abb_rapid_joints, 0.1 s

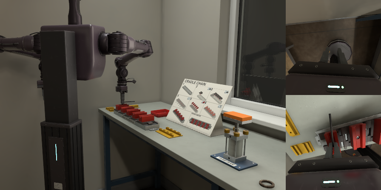R joints 86 14 -107 70 -72 2 22, 537 -68 92, 0 -1 -100, -81 -58 1, 4. L joints 80 97 -96 132 -77 -10 -21, 285 369 141, 0 0 -100, 57 -82 0, 26. Torso joints 791. Base. Camera -1213 -740 471, 94 28 -17, 29 -96 0
T_ROB_R: MoveAbsJ [86.2,14.1,-107.2,70.4,-72.0,2.1,21.8], vmax, fine, tool0;
T_ROB_R: g_MoveTo 4.3;
T_ROB_L: MoveAbsJ [79.9,96.9,-96.3,131.9,-77.0,-10.1,-21.4], vmax, fine, tool0;
T_ROB_L: g_MoveTo 25.6;
Set_torso [791.2];
Set_base [0.0,0.0,0.0];

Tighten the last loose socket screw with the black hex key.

T_ROB_R: MoveAbsJ [86.2,14.3,-107.1,70.8,-71.9,2.0,48.0], vmax, fine, tool0;
T_ROB_R: g_MoveTo 0.4;
T_ROB_L: MoveAbsJ [79.8,96.9,-96.4,131.8,-76.9,-10.1,-21.5], vmax, fine, tool0;
Set_base [-0.2,-0.1,0.0];
